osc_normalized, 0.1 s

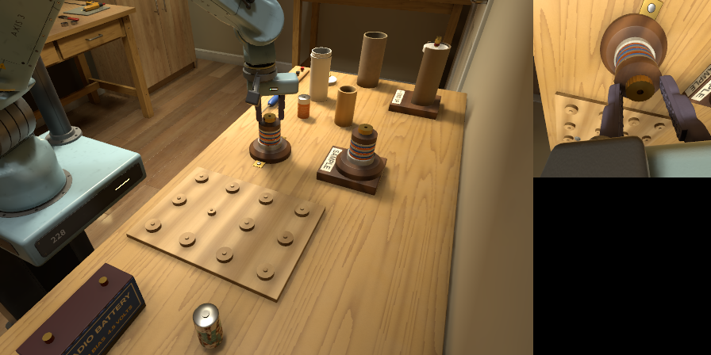R 470 322 99, 1 0 -100, 85 52 1, 37. Camera 785 -280 473, -35 69 -63, 90 44 -2

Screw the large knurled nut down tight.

[0.027, -0.002, 0.001, 0.004, 0.001, 0.304, -0.03]
